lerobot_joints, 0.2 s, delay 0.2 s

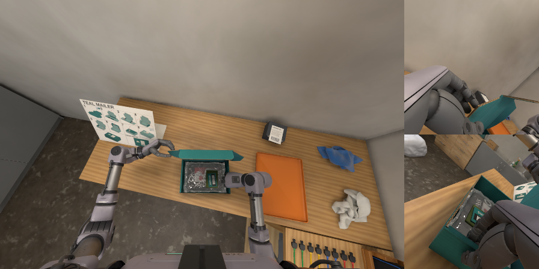R joints -23 -2 118 39 -94 -87, 232 -151 859, 0 5 -100, 1 100 5, 4, tips 15 35 124, 21 54 125, 5 54 125, -11 55 121, -30 55 109. L joints -3 26 93 112 -74 -8, 382 162 1012, -38 -92 -14, -92 39 -8, 21, tips 15 -29 124, 22 -65 125, 5 -65 125, -12 -64 122, -32 -66 109. Torso joints 598. Base. Head 0 69. Camera 216 0 1686, 36 0 -93, 0 -100 0
{"right_j1.pos": -23.3, "right_j2.pos": -1.5, "right_j3.pos": 118.2, "right_j4.pos": 38.6, "right_j5.pos": -93.7, "right_j6.pos": -86.9, "right_grip.pos": 4, "right_thumb_x.pos": 14.8, "right_thumb_y.pos": 35.2, "right_thumb_z.pos": 124.0, "right_index_x.pos": 21.0, "right_index_y.pos": 53.9, "right_index_z.pos": 124.8, "right_middle_x.pos": 5.0, "right_middle_y.pos": 54.2, "right_middle_z.pos": 125.2, "right_ring_x.pos": -11.4, "right_ring_y.pos": 54.6, "right_ring_z.pos": 121.3, "right_little_x.pos": -29.8, "right_little_y.pos": 55.2, "right_little_z.pos": 108.6, "left_j1.pos": -3.0, "left_j2.pos": 25.6, "left_j3.pos": 92.6, "left_j4.pos": 112.0, "left_j5.pos": -74.4, "left_j6.pos": -8.1, "left_grip.pos": 22, "left_thumb_x.pos": 14.7, "left_thumb_y.pos": -29.2, "left_thumb_z.pos": 124.3, "left_index_x.pos": 22.0, "left_index_y.pos": -64.8, "left_index_z.pos": 125.5, "left_middle_x.pos": 5.0, "left_middle_y.pos": -65.3, "left_middle_z.pos": 125.4, "left_ring_x.pos": -12.3, "left_ring_y.pos": -64.2, "left_ring_z.pos": 122.0, "left_little_x.pos": -32.0, "left_little_y.pos": -66.0, "left_little_z.pos": 109.3, "t1.pos": 598.3, "forward.pos": 0.0, "left.pos": 0.0, "turn_left.pos": 0.0, "pan.pos": 0.0, "tilt.pos": 68.8}

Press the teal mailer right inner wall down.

{"right_j1.pos": -23.3, "right_j2.pos": -1.5, "right_j3.pos": 117.7, "right_j4.pos": 38.7, "right_j5.pos": -93.3, "right_j6.pos": -86.9, "right_grip.pos": 0, "right_thumb_x.pos": 18.8, "right_thumb_y.pos": 62.5, "right_thumb_z.pos": 112.3, "right_index_x.pos": 20.0, "right_index_y.pos": 41.1, "right_index_z.pos": 119.2, "right_middle_x.pos": 5.0, "right_middle_y.pos": 45.2, "right_middle_z.pos": 121.2, "right_ring_x.pos": -11.4, "right_ring_y.pos": 50.4, "right_ring_z.pos": 119.6, "right_little_x.pos": -31.8, "right_little_y.pos": 54.3, "right_little_z.pos": 108.9, "left_j1.pos": -3.1, "left_j2.pos": 25.6, "left_j3.pos": 92.7, "left_j4.pos": 112.0, "left_j5.pos": -74.3, "left_j6.pos": -8.0, "left_grip.pos": 7, "left_thumb_x.pos": 14.7, "left_thumb_y.pos": -35.6, "left_thumb_z.pos": 124.3, "left_index_x.pos": 20.8, "left_index_y.pos": -55.9, "left_index_z.pos": 125.6, "left_middle_x.pos": 5.0, "left_middle_y.pos": -57.4, "left_middle_z.pos": 125.4, "left_ring_x.pos": -11.0, "left_ring_y.pos": -54.6, "left_ring_z.pos": 121.1, "left_little_x.pos": -30.4, "left_little_y.pos": -58.0, "left_little_z.pos": 109.3, "t1.pos": 598.1, "forward.pos": 0.0, "left.pos": 0.0, "turn_left.pos": 0.0, "pan.pos": -0.1, "tilt.pos": 68.8}
